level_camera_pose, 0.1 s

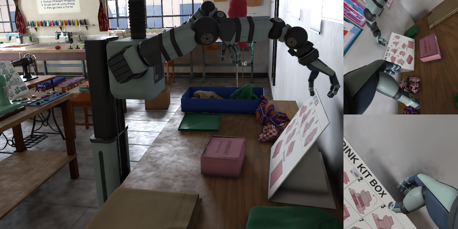R 475 282 1089, -3 100 0, 98 3 -21, 39, tips 12 14 104, 17 65 105, 4 65 105, -11 66 102. L 243 228 1531, 1 100 0, -41 0 91, 81, tips 12 11 103, 18 -88 105, 3 -90 106, -11 -90 102. Base. Camera 577, -1 29 96, 100 4 0
R619571522497600500598503479039t500500500i500500500m500500500r500500500 L561557633501600500459500591081t500500500i500500500m500500500r500500500 B500500500

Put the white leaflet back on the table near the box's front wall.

R619574523494600501598506479035t500503500i500496500m500497500r500497500 L561557633501600500459501591080t500499500i500499500r500501500
